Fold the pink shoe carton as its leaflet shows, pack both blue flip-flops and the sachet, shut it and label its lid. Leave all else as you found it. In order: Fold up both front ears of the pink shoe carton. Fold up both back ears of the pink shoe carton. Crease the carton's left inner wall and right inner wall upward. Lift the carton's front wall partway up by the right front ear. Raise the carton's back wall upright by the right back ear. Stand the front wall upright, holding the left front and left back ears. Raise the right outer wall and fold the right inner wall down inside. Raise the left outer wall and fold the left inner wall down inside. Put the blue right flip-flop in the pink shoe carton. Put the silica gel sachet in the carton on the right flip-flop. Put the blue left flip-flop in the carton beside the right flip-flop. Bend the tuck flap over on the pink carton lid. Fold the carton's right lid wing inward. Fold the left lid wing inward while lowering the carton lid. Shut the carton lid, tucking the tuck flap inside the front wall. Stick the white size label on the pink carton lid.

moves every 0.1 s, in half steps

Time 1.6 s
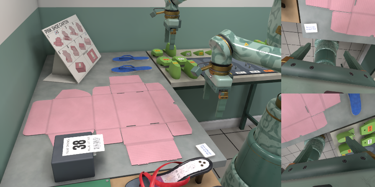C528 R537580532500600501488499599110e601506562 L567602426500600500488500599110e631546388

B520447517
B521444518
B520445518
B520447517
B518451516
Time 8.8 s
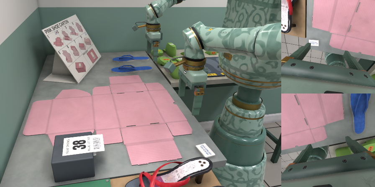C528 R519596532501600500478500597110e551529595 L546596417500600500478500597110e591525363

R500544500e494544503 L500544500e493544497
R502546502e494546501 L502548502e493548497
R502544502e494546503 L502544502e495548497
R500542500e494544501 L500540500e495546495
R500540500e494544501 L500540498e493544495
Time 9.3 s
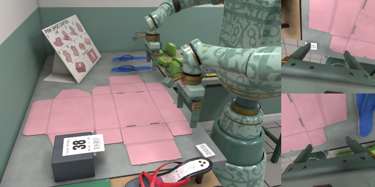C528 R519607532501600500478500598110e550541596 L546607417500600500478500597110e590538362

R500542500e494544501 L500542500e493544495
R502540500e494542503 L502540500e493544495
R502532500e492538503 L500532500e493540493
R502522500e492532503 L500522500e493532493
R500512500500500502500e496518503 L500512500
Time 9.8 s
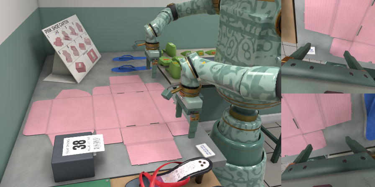C528 R519618532501600500478501598110e548552597 L546618417500600500477500597110e588549360

L502502500
hold
hold
hold
R500500500
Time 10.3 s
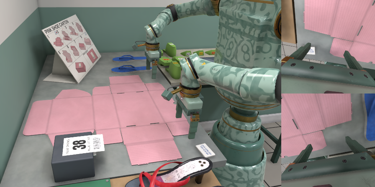C528 R519618532500600500478500598110e548552597 L546618417500600500477500597110e588549360

R502498500500500500460 L500500500500500500460
R502500500500500500460 L500500500500500500460
R500500500500500500460 L500500500500500500460
R500500500500500500460 L500500502500500500460
R500500500500500500460 L502500502500500500460
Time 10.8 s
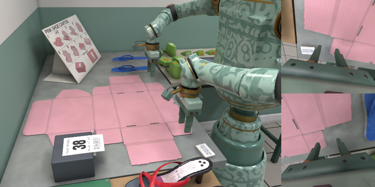C528 R519618532500600500478500598038e548552597 L546618417500600500477500597030e588549360

R502500502500500500462 L502500500500500500470
hold
hold
R498514500500496500500 L500514500500504500500
R492550501500486500500 L498548500500512500500
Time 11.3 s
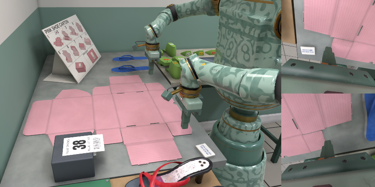C528 R519618532500600500478500597000e548553597 L546618417500600500478500597000e588550360

R492570501500480498500 L496568501498514500500
R496554503 L498554500500510502500
R500528502 L500530500500504502500
R502510500500500502500
hold
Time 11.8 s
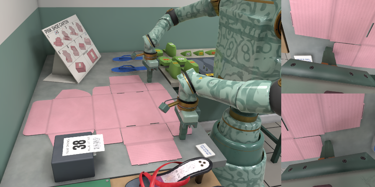C528 R518630532500600500468500595000e549558595 L545630417500600500486500599000e588556362

L500502502
hold
R502504498 L499502504
R503502491 L497502509
R504500485 L496502515
R505500481 L495500517
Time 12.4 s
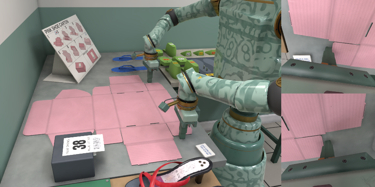C528 R518630531500600500468500595000e548558594 L545630418500600499486501599000e587556363

R504500485 L496500515
hold
hold
R504498489 L498498512
R504494487496498503500 L498496512503500506500
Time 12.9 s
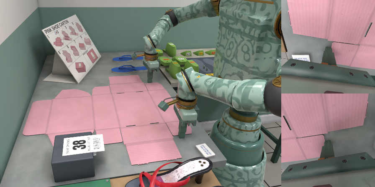C528 R518630530500600502469498595000e547559593 L545630418500600498485502599000e586556363

R504490487488498526500 L496490513499500529500
R504484487478500550500 L498484512495502554500
R506478487474498563500 L501478516495502568500
R507478483474500563500 L499476518495500568500
R509482480481516542500 L499482518498484547500
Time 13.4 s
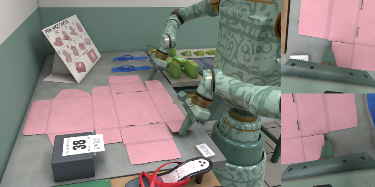C528 R518626530458590490470497595000e559559603 L544627419458590490484503599000e596561360

R509486482490530514500 L499486518501470518500
R507482481499522480500 L497482519509478482500
R508474474504504453500 L496474523517496457500
R513466465506492440500 L495466533521508444500
R515464457506488440500 L495464543521512444500
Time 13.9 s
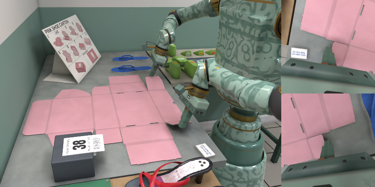C528 R520620527475597498482498598000e551559597 L544621422477597491472502596000e588559363

R516468449504490453500 L492466550517510457500
R516472447503494469500 L490472552511506470500
R514478449502498486500 L488480551506504485500
R514482451 L490482550
R514492451 L490492550
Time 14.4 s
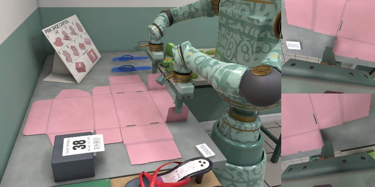C528 R523613514500600500477500597000e539557584 L542614435500600500477500597000e574554371

R512506449 L488506551
R513524445 L487524555
R515540443 L485542559
R514558449 L488558553
R512564460 L492564540
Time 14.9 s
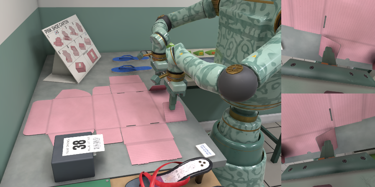C528 R526621499500600500477500597000e535564571 L538622450500600500477500597000e566560384

R507548479 L495548521
R503518495 L501518504
R496464523 L507464479
R486424549 L510426450
R463432571 L501432419
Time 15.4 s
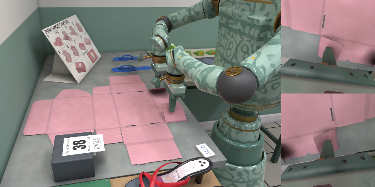C528 R526620501500600500477500597000e535562573 L538620448500600500477500597000e567559382

R443464582 L487464399
R417492573 L459492397
R399508553 L436508405
R388516533 L416516419
R381518518e483514460 L403518429
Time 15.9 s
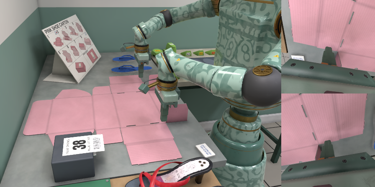C528 R503617518501600500477500597000e537558581 L525618423500600500477500597000e575554371

R378518510 L396518436
R378520510 L396518436
R380518508500498502500 L398518438
R387520504500496502500 L401520443498502502500
R406528497501490504500 L414528458498508502500
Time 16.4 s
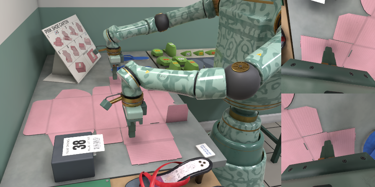C528 R471623521502600500476500597000e530559561 L498623406501600501478500598000e565556383

R430538491501484504500 L433538475498516502500
R460538492501488504500 L462538490
R487528494 L486530498499506504500
R498516498 L498516500
L500508502498500502500
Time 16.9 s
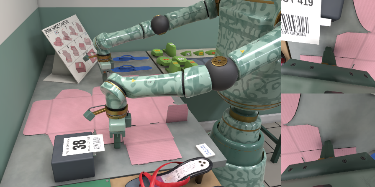C528 R461630520500600500468500595000e527558543 L489630402500600500486500599000e559558396

hold
hold
R502502489 L498504512
R505500479 L495502521
R506500475 L492500528
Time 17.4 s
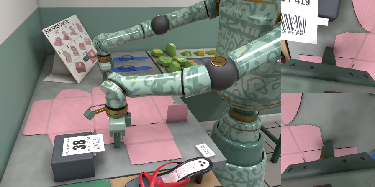C528 R462630518500600500469500595000e527559543 L489630403500600499486501599000e559558397

R505498479 L494500523
R504496487 L497498519
R502494488496498501500 L497494517503500504500
R500492488492498513500 L495492517501502516500
R502488488488500528500 L497488517499502531500
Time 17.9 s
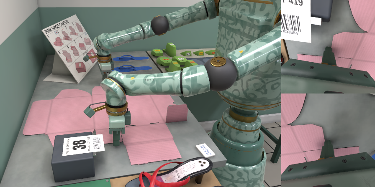C528 R461630517496600500469498595000e528560547 L488630404496600497485502599000e560559394

R506488487486498535500 L499488518498502537500
R506488485482498539500 L501488518499502543500
R503486483478498550500 L497484519497502555500
R505482481478504552500 L497482521495494558500
R511484482486522535500 L502484522498478537500
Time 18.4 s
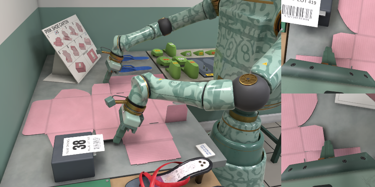C528 R461626516456589490471497596000e537567572 L487626405456589489482503598000e574563377

R511486482493530505500 L502486522505472507500
R507482479501516471500 L498480523512484474500
R508470472506498448500 L497470531518502452500
R512464462506490440500 L495464541521510444500
R516464453507488444500 L494464550519512446500
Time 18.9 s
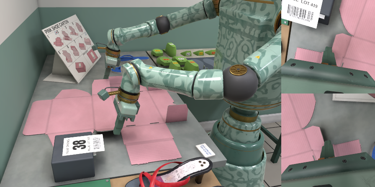C528 R463619513478598498482498598000e530561560 L488620409479598492472502596000e565557385

R517468446505490457500 L491468556515510459500
R519474444504494473500 L491476558510506474500
R516478449502498489500 L491480554
R514482451 L490482552
R515494453499500506500 L490494550499500506500
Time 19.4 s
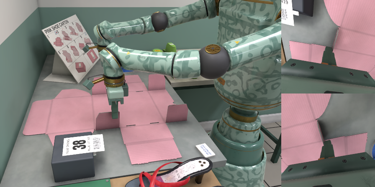C528 R467613501500600500477500597000e526554541 L485614421500600500477500597000e554552402

R514510449496500513500 L488510553496500513500
R515528443493500519500e509522503 L487528559495500521500
R515544443494500523500e512528502 L488544561494500525500
R514560451495500521500 L490558548495500521500
R511562466496500515500 L491560534496500515500
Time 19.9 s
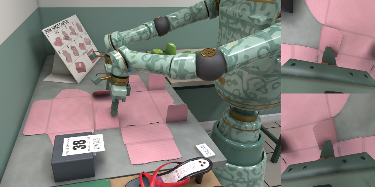C528 R470622485483599496477500597000e529561540 L482622437483598495477501597000e555557408

R503542483 L495542517499500508500
R500504502500500500500 L502504498500500500500
R496452527502500489500 L508452474502500489500
R489426555503500481500 L516426447505500481500
R483436582504500477500 L525438421506500477500
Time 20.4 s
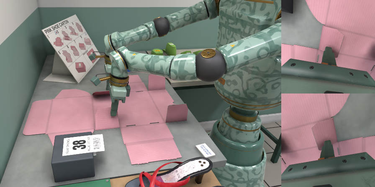C528 R470619489487599497477500597000e528559541 L482619434487599496477500597000e555556406

R484464602506500477500 L534466401506500477500
R488486611505500483500 L539488394505500483500e523488431
R490500613502500489500 L543500394502500489500
R495506616 L549504395
R497506614 L552506398
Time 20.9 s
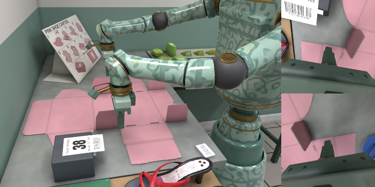C528 R467615515500600500477500597000e528556556 L491615409500600500477500597000e562553387

R497508616 L552508396
R494516612 L546516397
R489534605 L538534400
R487540583 L527540420
R493524542 L513526457
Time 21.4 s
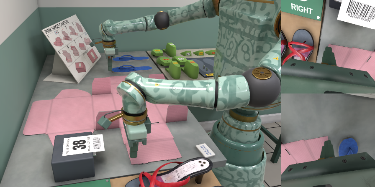C528 R465620544501600500477500597000e532558569 L503621382500600500477500597000e575556372

R496506513 L504506487
hold
R502498500
hold
hold
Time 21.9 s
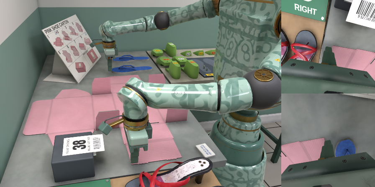C528 R464622548501600500477500597000e532558569 L504623379500600500477500597000e575557372

hold
hold
L500498502
hold
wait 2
R534510511e519506543 L538510508
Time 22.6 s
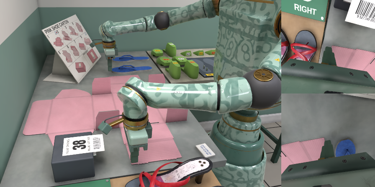C528 R465622547500600500476500597000e532558569 L505623379500600500477500597000e575557372

R566522521 L572522517
R583528527 L589526522
R577526524 L581526521
R547528515 L551528512
R517526505 L519526505
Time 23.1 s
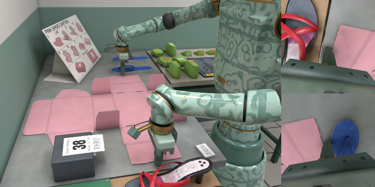C528 R481630553500600500477500597000e543562587 L522630383500600499477501597000e590559363

R502516502 L502516502
L500506502
hold
hold
R503504493500490500500 L497502509500510500500
R504500485500482500500 L496500515500518500500
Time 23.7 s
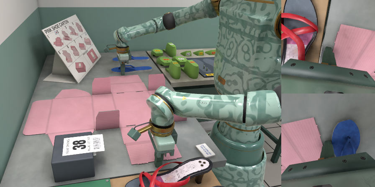C528 R481630553500600500476500597000e543562587 L522630383500600499477500597000e590560363

R505500481500486498500 L495500519
R503498483500494498500 L497498517
R504496489 L496496513502502500500
R502494489497498505500 L496494513501502506500
R502490489488500526500 L498488512499502529500
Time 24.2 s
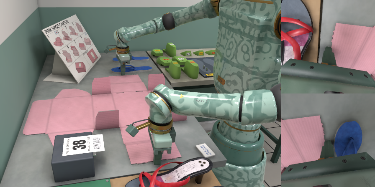C528 R481630551499600502468498595000e543562586 L521630385499600498485502599000e589560363

R502486489478500550500 L498484511495500556500
R504480489474498563500 L500480512493502568500
R504478487476500563500 L498476514493500566500
R504482487483516543500 L498482514495484545500
R506484487491532518500 L500484514499468520500
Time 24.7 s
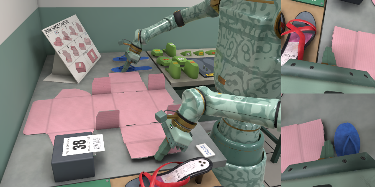C528 R482626551455589489471498596000e560561603 L521626385454588489482502598000e607561356

R506466485497524492500 L498466514505476495500e476494504
R505442479502508475500 L495442521510492476500
R509424468504496463500 L493424530514504465500
R512416460505492457500 L492418540515508459500
R516414447507490454500 L490414552515510457500
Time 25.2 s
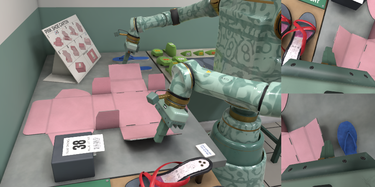C528 R483610545472596496482499598000e550557597 L521610391473596491470501596000e596555357

R518416436507490456500 L486414563514510459500
R518420428507492466500 L484422574511508466500
R521428419506494475500 L481430582508506474500
R524440413504496485500 L480440588504504485500
R525450407 L479450593
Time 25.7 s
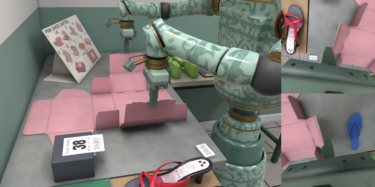C528 R488591525500600500476500597000e534547581 L516591411499600500477500597000e574544368

R527462404 L478464597
R523476417 L482476584
R504494489 L498494511
R484508563 L516508437
R477516595 L527516404
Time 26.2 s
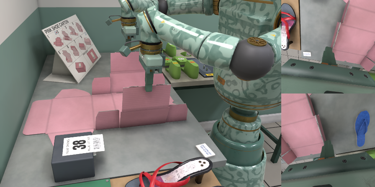C528 R491586514500600500476500597000e530544576 L513586422500600500477500597000e569540373

R479518595 L525518405e559520450
R481508582 L521510419e548514462
R488498563500500500540 L515498441500504498540
R515496518500500500540 L501496492500526500540
R542498475500500500534 L483500545500548500540
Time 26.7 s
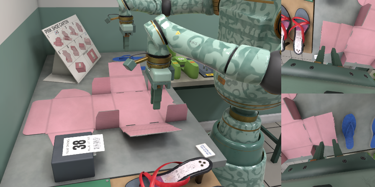C528 R488588534500600500476500597040e537545586 L518589403500600500485499599037e579543364

R555502454e499506496 L475504571498560500540
R559504452 L476506573498564500540
R562508455 L476506573500564500534
R563512461 L476506573500562502500
R563520467 L477514583505560505500e466536554
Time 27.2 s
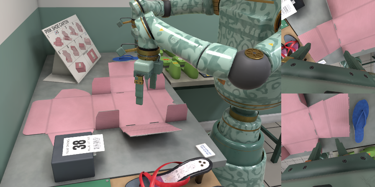C528 R504590522500600500476500597046e536546586 L511590422500600500542500591110e567547377

R564526473 L479524591510560509500e473552557
R567530475 L480532599514560512500e482558560
R565530477 L482534600516558513500e486558561
R565530477 L483538604516558513500e491558566
R563532477 L483540604516558513500
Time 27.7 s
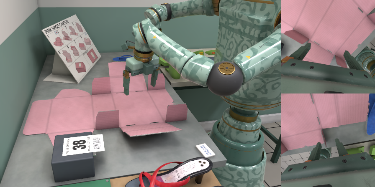C528 R519597516500600500476500597046e537550585 L506598446495599512581497559110e561561394

R552538481 L482544600516554513500
R538548488 L485554592516544512500
R521550492 L486570573514526510500
R510552496 L487582555513510506500
R502552500 L489588546511502504500
